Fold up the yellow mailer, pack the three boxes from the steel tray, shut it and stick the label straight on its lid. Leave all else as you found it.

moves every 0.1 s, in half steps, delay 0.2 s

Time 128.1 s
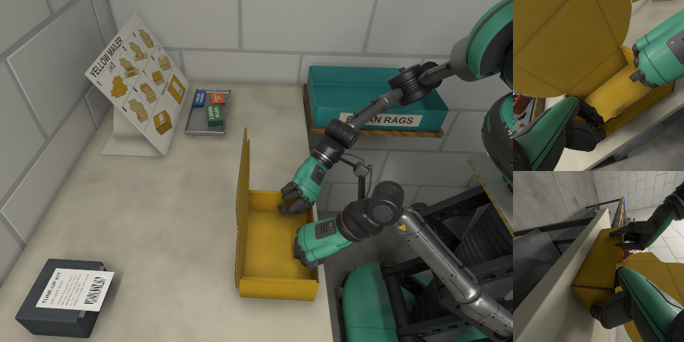C544 R522661382433574504488495401005t514533624i523552625m506554624r489544555l478542551e613624463 L533655342508600500599492492000t515460624i522448624m506448625r490457556l478458551e614642294

R495534507502500498500t501504499i500499499m500498499
R495532505502500500500t500499500i501500500m500501500
R495532505i501501500
Rt500499500i500502500m500502500r500500501
Rt500499500i500503500m500503500
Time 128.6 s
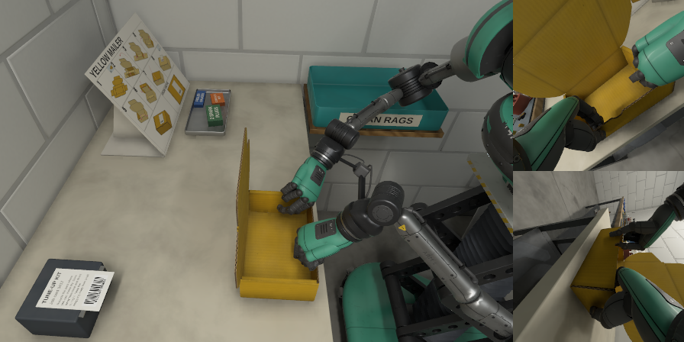C544 R521661382432574504488495401008t514531624i524553625m506554624r489543554l477542551e613624463 L533655342508600500599492492000t515460624i522448624m506448625r490457556l478458551e614642294

Rt500497499i500506500m500506500l500500501
Rt501494499i501512500m500509500r501498506
Rt501495500i500513500m500508501r501498507l501498505
Rt501498501i500512501r501498513l501499503
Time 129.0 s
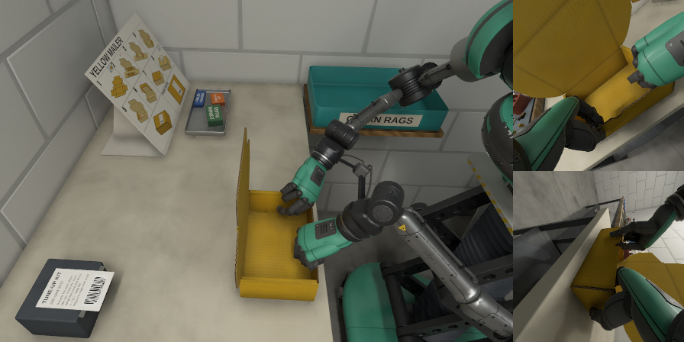C544 R521661381432573504488495401017t514528624i524559624m506560624r489543554l477542551e613624463 L533655342508600500599492492000t515460624i522448624m506448625r490457556l478458551e614642294

Rt501506501i499500501m500497501r501498513l502498507
R495530507i500498500r500499511
R495528507503500495500t501507500i500495500m500495500
R495526507t500506500i500495500m500494500
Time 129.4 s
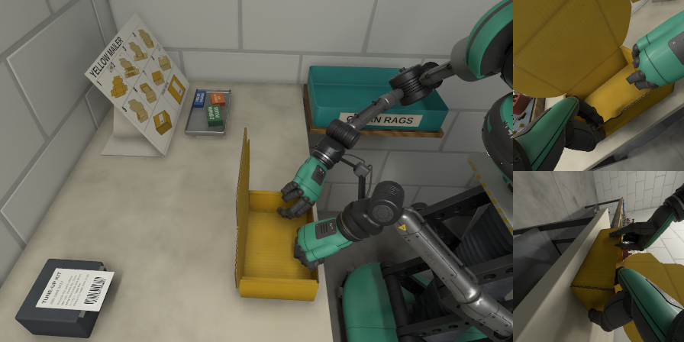C544 R522660382432573504488494401020t515529625i524566625m507562626r490540558l478539558e613624464 L533655342507600500599493493000t515460624i522448624m506448625r490457556l478458551e614642294

R495526507t500505500m500495500 L500524498
Rt500503500i500495500m500494500
R495526505t500499500i500495500m500494500
Ri500495500m500499499
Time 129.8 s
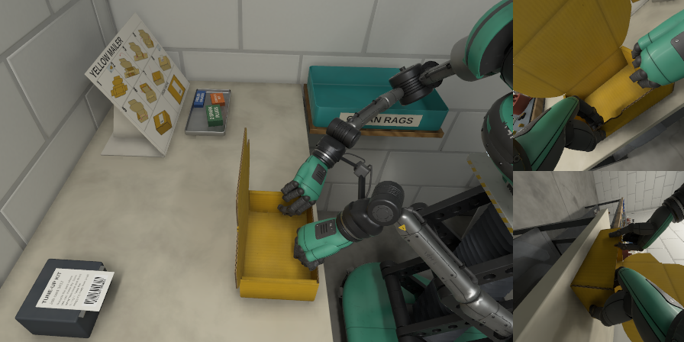C544 R522660382432573504489495401010t515533625i524561625m507557626r490540560l479539559e614624464 L533655342508600500599492492000t515460624i522448624m506448625r490457556l478458551e614642294

Ri500495500
Ri500495500
Ri500494500
Rt500506498i500497499m499497499
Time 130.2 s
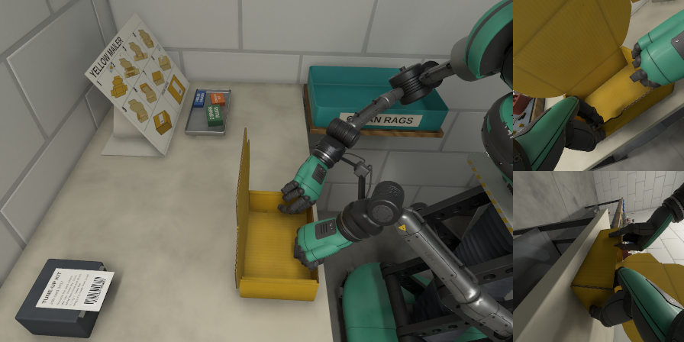C544 R522660382432573504489494401009t515532625i524556626m507557626r490540560l479539559e614624464 L533655342508600500599492492000t515460624i522448624m506448625r490457556l478458551e614642294

Rt502523492i498491495m499489495r500501504l500500499
Rt504537482i496483491m498482490r500501501l501500497
Rt506542476i495480489m498479487r500502499
Ri493481490m497480488r500501498
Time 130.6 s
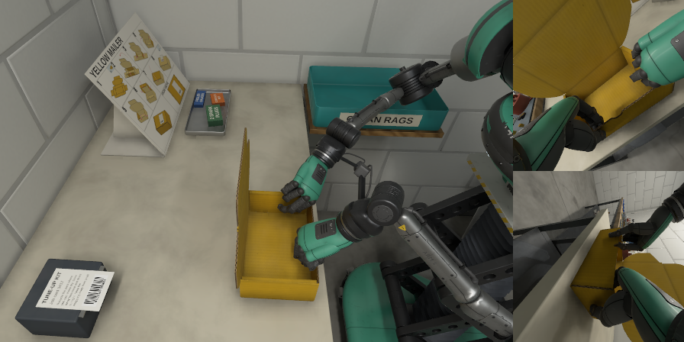C544 R522660382432573504489494401003t515535624i528552624m508554625r490541559l479539558e614624464 L533655342508600500599492492000t515460624i522448624m506449625r490457556l478458551e614642294

Rt506542476i491483491r500501498l501501498
Ri494481490r500501498l501500498
Rl500500498 L502522498
Rt506540477i494482491m497481489l500500498
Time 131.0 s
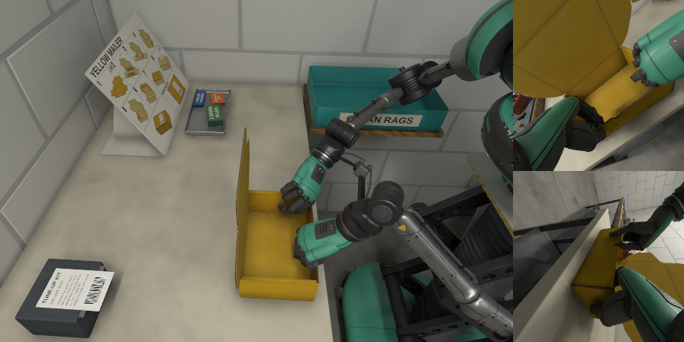C544 R522660382433574504488495401003t514536624i525553625m507554625r490543557l479540555e613624464 L533655342508600500599492492000t515460624i522448624m506448625r490457556l478458551e614642294

R497526505t505533484i496485493m498485492r500500499l500500498
R497528505t504527489i497488495m498488494l500501498
R497530505t504522491i498490496m500490495r500499499l500501498
Rt503520493i497492497m503492496
R497532507t503518494i499493498m501492497l500501499
